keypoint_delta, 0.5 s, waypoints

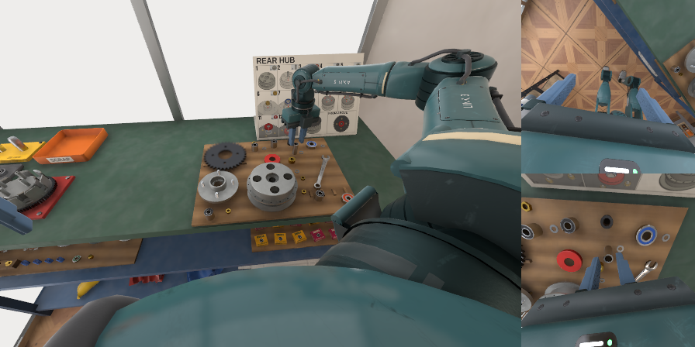R 126 415 552, 0 100 0, 93 0 37, 28. L -353 223 86, 0 100 0, 79 0 62, 110. Base. Head -38 47. Camera 484, 0 73 69, 100 0 0

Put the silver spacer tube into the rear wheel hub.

R500508500526501510474501490 L500500500 B500500500 E501500
